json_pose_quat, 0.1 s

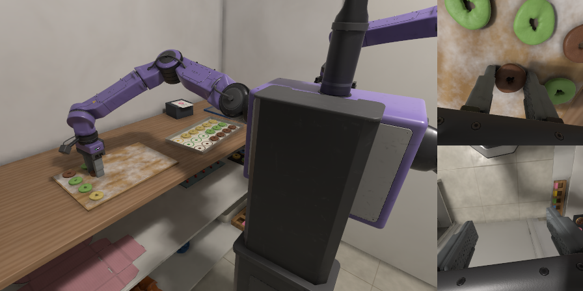R 355 56 267, 0 0 -100, 0 100 0, 94. L -157 700 21, 0 0 -100, -1 100 0, 40. Base. Camera -547 -98 534, 74 50 -46, 57 -82 2
{"right": {"position": [0.355, 0.056, 0.267], "rotation": [0.000, 0.000, 1.000, 0.000], "gripper": 0.094}, "left": {"position": [-0.157, 0.700, 0.021], "rotation": [0.002, -0.005, 1.000, 0.000], "gripper": 0.040}, "base": [0.000, 0.000, 0.000]}

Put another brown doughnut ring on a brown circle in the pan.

{"left": {"position": [-0.157, 0.700, 0.023], "rotation": [0.002, -0.005, 1.000, 0.001], "gripper": 0.037}}
